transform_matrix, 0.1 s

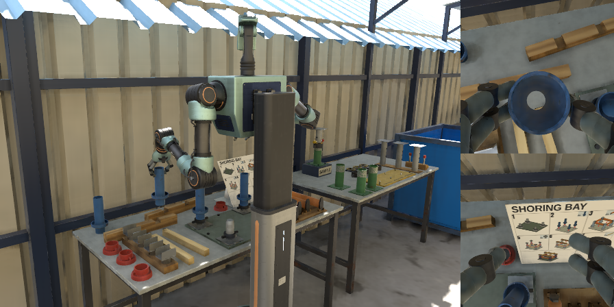R 508 -388 417, 51 0 -86, 0 -100 0, 62, tips 0 -40 145, 12 39 147, -12 39 147. L 457 215 321, 48 -14 -87, -28 -96 0, 39, tips 0 30 145, 12 -25 146, -12 -26 146. Base. Camera -1129 1186 827, 72 -66 -22, -67 -74 1
right matrix: 0.858 -0.002 0.513 0.508 0.000 -1.000 -0.005 -0.388 0.513 0.004 -0.858 0.417; gripper: 0.062; thumb: 0.000 -0.040 0.145; index: 0.012 0.039 0.147; middle: -0.012 0.039 0.147
left matrix: 0.830 -0.285 0.480 0.457 -0.246 -0.959 -0.144 0.215 0.501 0.002 -0.865 0.321; gripper: 0.039; thumb: 0.000 0.030 0.145; index: 0.012 -0.025 0.146; middle: -0.012 -0.026 0.146
base: 0.000 0.000 0.000

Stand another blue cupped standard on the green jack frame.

right matrix: 0.856 -0.002 0.518 0.503 -0.001 -1.000 -0.002 -0.390 0.518 0.001 -0.856 0.419; thumb: 0.000 -0.040 0.146; middle: -0.012 0.040 0.147
left matrix: 0.827 -0.285 0.484 0.452 -0.247 -0.959 -0.142 0.213 0.505 -0.002 -0.863 0.326; gripper: 0.025; thumb: 0.000 0.002 0.134; index: 0.012 -0.003 0.138; middle: -0.012 -0.003 0.138
base: -0.030 -0.019 -0.002
